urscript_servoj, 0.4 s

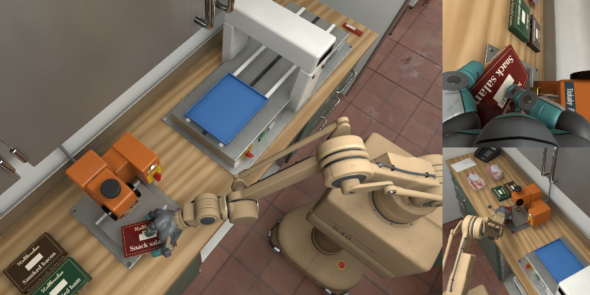R joints 45 59 144 15 31 43, 615 -540 110, 70 -51 -50, -30 -85 44, 70, tips 0 -65 120, -4 -2 109, -57 33 120. Torso joints 168. Camera 653 -258 1125, -36 -26 -89, -64 77 3
servoj([0.7816, 1.0310, 2.5139, 0.2592, 0.5439, 0.7421])
rq_move(121)
set_thumb([0.000, -0.065, 0.120])
set_index([-0.004, -0.002, 0.109])
set_middle([-0.057, 0.033, 0.120])
set_torso([0.168])

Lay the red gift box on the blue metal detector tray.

servoj([0.7775, 0.9643, 2.5577, 0.1288, 0.5174, 0.8989])
rq_move(150)
set_thumb([0.000, -0.054, 0.120])
set_index([-0.002, -0.001, 0.111])
set_middle([-0.040, 0.022, 0.120])
